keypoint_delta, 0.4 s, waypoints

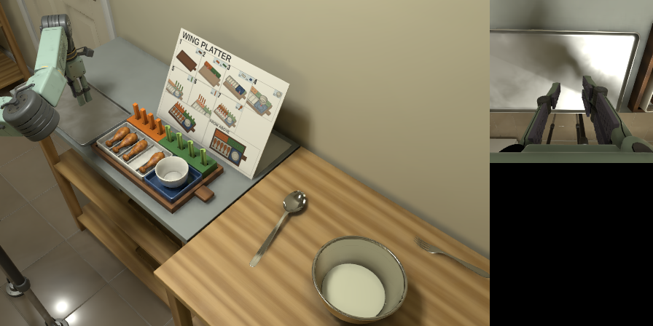R -531 957 1180, 0 100 0, 75 -1 -67, 38. Base. Camera 1035, 0 74 68, 100 0 0

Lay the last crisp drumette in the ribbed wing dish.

R398503619498499499501499503 B500500500
